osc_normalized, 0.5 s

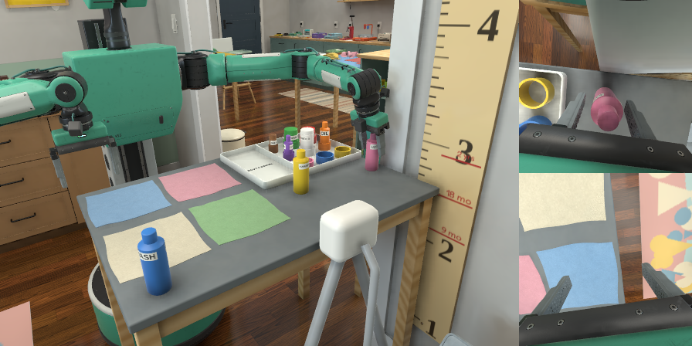R 450 -219 131, 0 0 -100, 0 -100 0, 110. L 656 550 71, 2 26 -97, 100 -8 0, 61. Base. Camera 1374 -317 489, -77 49 -41, 55 83 -5

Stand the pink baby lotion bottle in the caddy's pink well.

[0.000, 0.000, 0.000, 0.000, 0.000, 0.000, -1.00, 0.003, -0.001, -0.047, 0.006, -0.002, 0.000, -0.11, 0.000, 0.000, 0.000]
